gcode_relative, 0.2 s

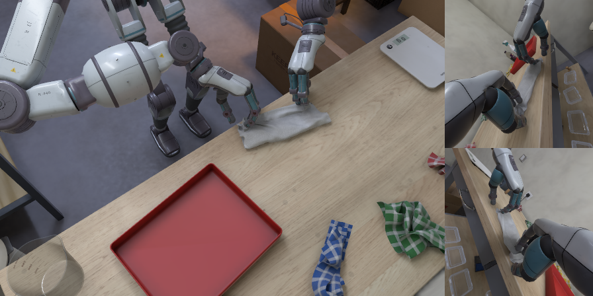R 588 -69 883, 44 -8 -90, 75 59 31, 32, tips 21 32 153, 30 84 154, 6 83 154. L 629 132 883, 44 -8 -89, -46 83 -31, 32, tips 21 -32 153, 30 -84 155, 6 -84 154. Base. Camera 1067 -472 1790, -41 29 -87, 58 81 0

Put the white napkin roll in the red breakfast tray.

T1 G91 G1 X-2.0 Y0.6 Z-0.8 A-0.5 B-0.8 C0.0 S30.4
T1 M100 (thumb) 0.0 0.9 0.1
T2 G91 G1 X-2.2 Y1.1 Z0.2 A0.2 B-0.7 C0.0 S30.5
